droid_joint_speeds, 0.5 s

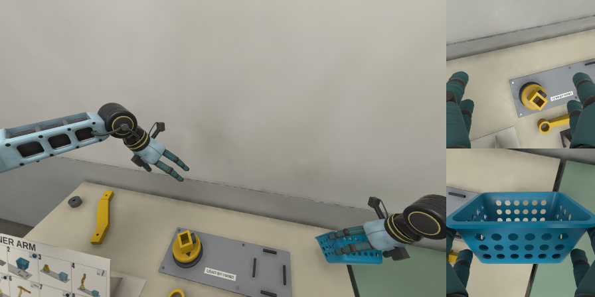R joints 95 71 -114 109 85 -59 117, 467 -302 210, 18 13 -98, 21 -97 -9, 112, tips 18 -76 125, 19 78 123, -19 69 129, -19 -67 130. L joints 110 69 -111 105 -83 64 -69, 525 290 334, 30 -21 -93, -25 -96 14, 112, tips 19 66 131, 19 -66 131, -19 -66 131, -19 66 131. Torso joints 887. Base. Head 12 38. Camera 139 19 751, 77 17 -61, 22 -98 0

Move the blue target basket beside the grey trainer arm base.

[0.04, 0.02, 0.01, 0.02, 0.02, -0.04, 0.00, 0.00, 0.000, 0.000, 0.000, 0.000, 0.000, 0.000, 0.000, 0.000, 0.000, 0.000, 0.000, 0.000, 0.02, 0.00, 0.02, 0.00, 0.01, 0.03, 0.00, 0.00, 0.000, 0.000, 0.000, 0.000, 0.000, 0.000, 0.000, 0.000, 0.000, 0.000, 0.000, 0.000, -0.061, 0.000, 0.000, 0.000, 0.00, 0.00]
